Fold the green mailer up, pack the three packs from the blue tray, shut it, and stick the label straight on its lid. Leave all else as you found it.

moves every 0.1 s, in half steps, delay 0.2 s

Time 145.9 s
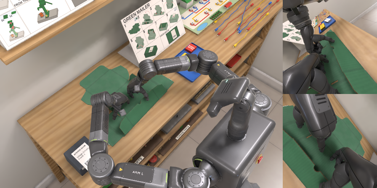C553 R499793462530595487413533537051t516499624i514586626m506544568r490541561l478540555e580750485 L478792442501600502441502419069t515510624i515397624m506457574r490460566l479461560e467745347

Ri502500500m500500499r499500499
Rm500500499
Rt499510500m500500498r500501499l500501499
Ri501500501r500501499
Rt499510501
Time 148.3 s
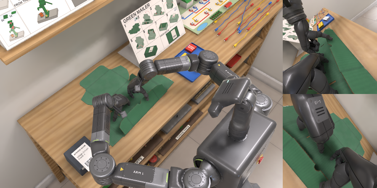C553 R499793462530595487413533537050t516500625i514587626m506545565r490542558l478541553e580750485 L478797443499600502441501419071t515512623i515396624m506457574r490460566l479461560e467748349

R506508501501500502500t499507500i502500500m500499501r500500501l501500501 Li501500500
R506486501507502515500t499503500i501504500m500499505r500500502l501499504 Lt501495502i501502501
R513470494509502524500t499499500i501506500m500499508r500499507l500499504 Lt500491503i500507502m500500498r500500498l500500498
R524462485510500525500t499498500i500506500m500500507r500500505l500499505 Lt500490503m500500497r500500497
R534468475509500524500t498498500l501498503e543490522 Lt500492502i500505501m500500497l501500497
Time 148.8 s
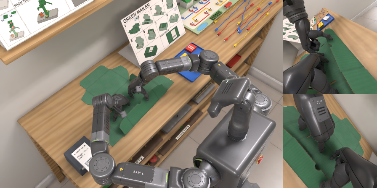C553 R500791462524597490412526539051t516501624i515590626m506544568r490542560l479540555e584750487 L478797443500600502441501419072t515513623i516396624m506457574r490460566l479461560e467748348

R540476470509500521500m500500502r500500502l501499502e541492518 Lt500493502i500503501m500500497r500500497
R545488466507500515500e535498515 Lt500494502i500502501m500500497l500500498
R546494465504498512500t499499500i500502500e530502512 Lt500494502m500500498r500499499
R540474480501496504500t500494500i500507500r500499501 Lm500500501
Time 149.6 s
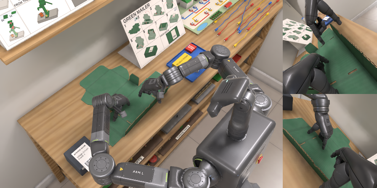C553 R515777456506600497407506537065t515493624i515601625m506543574r490540566l479539559e598745494 L478797443500600502441502419072t516514623i515398625m506456570r490459562l479461556e467748348

R596486538498492494500 Li500499500m500500502r500500502l500500501
R596492536498492494500 Lt500495502l500500501
R592494534498490494500e607494506 Ll500500501
R566496524
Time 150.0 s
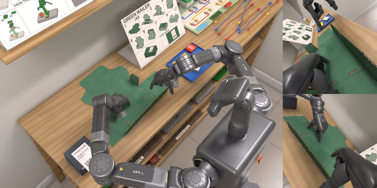C553 R534773463509600497406510531065t515493624i515601625m506543574r490540566l479539559e617744497 L478797443500600502441502419072t515514622i515397625m506456572r490459564l479461557e467748348

R530498512
Lt500494502i500501500
Lr500500499
R496500501 Lm500500499
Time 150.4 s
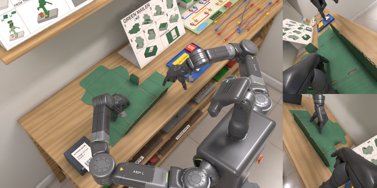C553 R543772466510599496405511528065t515493624i515601625m506543574r490540566l479539559e628743497 L478797443500600502441502419072t515514622i515397625m506456572r490459564l479461558e467748348

Lt500495502
hold
Li500501501
R496500501 Lm500500501r500500501
Lt500496501
hold
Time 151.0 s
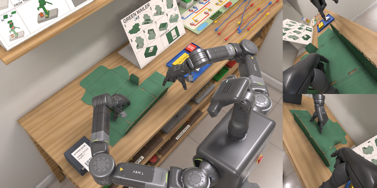C553 R543772466511599496405511528065t515493624i515601625m506543574r490540566l479539559e627743497 L478797443500600502441502419072t515514622i515397625m506456571r490459563l479461558e467748348

Lm500500501l500500501
hold
Lt500495502
Rt500499500i500501500
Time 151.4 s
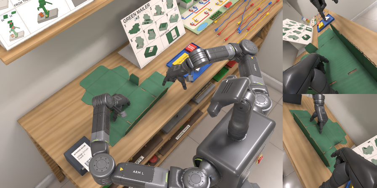C553 R542772466511599496405511528065t515493624i515601625m506543574r490540566l479539559e627743497 L478797443500600502441501419073t515514622i515397625m506456572r490459564l479461558e467748348

Rt500497499i500502499 Lr500501501
Rt500496499i500503499
Rt500496499i500503499
hold
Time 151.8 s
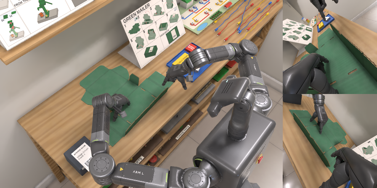C553 R542772466511599496405511528067t515490624i515601625m506543574r490540566l479539559e627743497 L478797443500600502441502419072t515514622i515397625m506456573r490460565l479461559e467748348

hold
hold
hold
R530506496500500497500
R558518492
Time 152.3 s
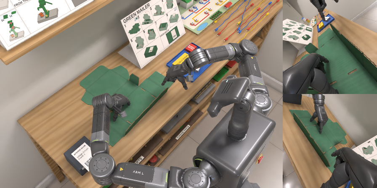C553 R542772466511599496405511528071t515488623i515605624m506543574r490540566l479539559e627743497 L478797443500600502441502419072t515514622i515397625m506456573r490460565l479461559e467748348

R556544493
R530568496
R509586498 Li501500500
R498584501
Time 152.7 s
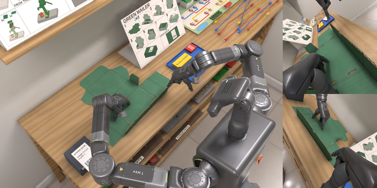C553 R552780465512599497405512528072t515488623i515605624m506543574r490540566l479539559e637746496 L478797443500600502441502419072t515514622i515397625m506456573r490460565l479461559e467748348

R492556512
R485520523t500501500i500499500
R475498533497500503500
R467496535494500505500t500503501i500498501
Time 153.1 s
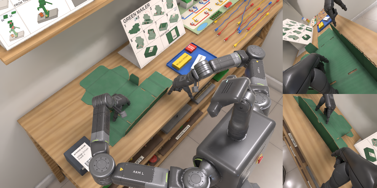C553 R551791466512599496405513528072t515488623i515605624m506543574r490540566l479539559e639751495 L478797443500600502441502419073t515514622i515397624m506456573r490460565l479461559e467748348

R460498530492504509500e493500501
R455500524492508512500t500505501i500499500
R454498514490514513500t500507502i500497501m500500499
R455496505489518512500t500514502i500491502m500500497r500500498l500501498
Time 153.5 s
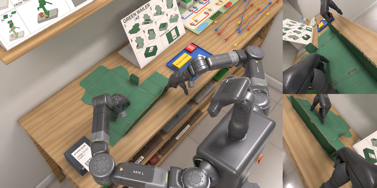C553 R545791472508599492405510529066t515490624i515600625m506543574r490540566l479539559e638751495 L478797443500600502441502419073t515514622i515397624m506456573r490460565l479461559e467748348

R459494497486522511500t500523502i500481502r500500497l500500497
R462492495488522510500t501523501i501480502m500500497l501500497
R467492491491522508500t501526498i502476499m500500497r500500497l501500498
R468490490494520505500t501519497i502482498m500500497r500500497l501501498
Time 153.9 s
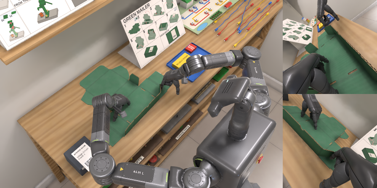C553 R536790472497598482409505542033t515514627i515580628m506544571r490540563l479539557e634753496 L478797443500600502441502419073t515514622i515397624m506456573r490460565l479461559e467748348

R470490486497520503500t499495498i499505497m500499503r500500502l500500502
R471490487500520500500t499501499i499501497m500500505r500500505l500499503
R474492487502520499500t499495500i498507498r499501504
R477492490503522497500t500498500i499504498r499500502l500500502
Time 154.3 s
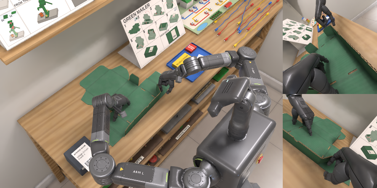C553 R531788470493598480415504552017t515524625i516569626m506543571r491540563l479539556e627754496 L478797443500600502441502419073t515514622i515397624m506456573r490460565l479461559e467748348

R477492490506522495500t500491500i499512499
R478494489508520494500t500496500i499508500
R480498491509520492500t500493500i499511500
R481500492509520495500t500497500i500507500
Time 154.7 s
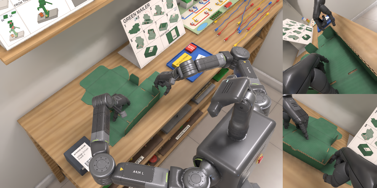C553 R527787468492598484424504564025t515519624i514576624m506544574r490540566l479539559e617754496 L478797443500600502441502419073t515514622i515397624m506456573r490460565l479461559e467748348

R481500492511518494500t500496500i500507500e449490495
R481502492511516494500t500501500i501499501e449488495
R481500490519508495500t500504499i501495501
R484502487525500495500t501513498i502487500m500500498r500500498l500500499
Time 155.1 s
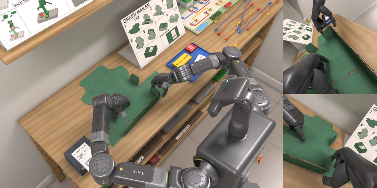C553 R524787467494599491432503574034t515515624i514585624m506544574r490540566l479539559e608752495 L478797443500600502441502419073t515514622i515397624m506456573r490460565l479461559e467748348

R487500487520482496500t502522496i503478498m500500497r500500497l500500497
R490502488509468498500t502523495i503477496m500500497l501500497
R489500486503470500500t504529490i504474492m500500497r500500497
R485500481500482503500i503479493m500500497r500500497l501501498
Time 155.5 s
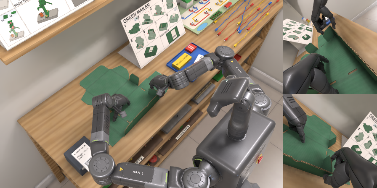C553 R521787465497600504427495569013t514527623i516567624m506544571r490540564l479539557e603751494 L478797443500600502441502419073t515514622i515397624m506456573r490460565l479461559e467748348

R482498478500492503500t505530488i502480492m500500497l501501498
R484498477t505522492i501487495m500500497r500500497l500500498
R488496476500498503500t505517494i502487495m500500497l500500498
R488498476t507516495m500500497r500501497l500500498
